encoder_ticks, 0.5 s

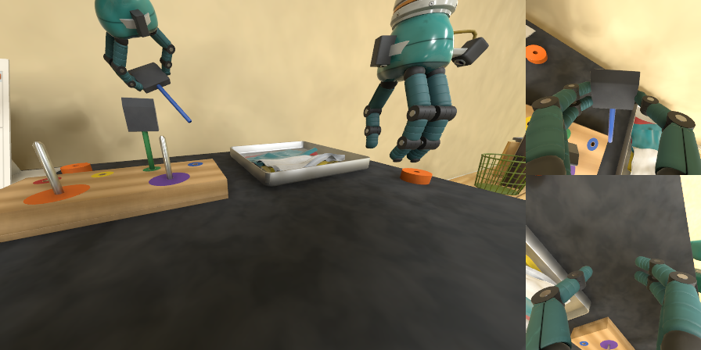R joints 98 70 -59 115 96 -96 -112, 457 -188 111, 1 1 -100, -100 0 -1, 61, tips 0 -39 146, 12 39 147, -12 39 147. L joints 95 65 -45 108 -133 98 16, 641 254 234, 70 24 -67, 63 -66 42, 57, tips 0 38 145, 12 -36 147, -12 -36 147. Torso joints 408. Base. Head 0 20. Camera 192 0 157, 94 0 -34, 0 -100 0
3164,2844,1372,3357,3139,961,777,61,0,-39,146,12,39,147,-12,39,147,3127,2785,1531,3272,535,3169,2231,57,0,38,145,12,-36,147,-12,-36,147,408,0,0,2048,2048,2276

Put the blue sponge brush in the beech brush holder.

3162,2843,1371,3357,3138,962,777,61,0,-39,146,12,39,147,-12,39,147,3206,2751,1368,3366,394,3215,2239,42,0,21,142,12,-22,144,-12,-22,145,409,0,0,2048,2048,2276
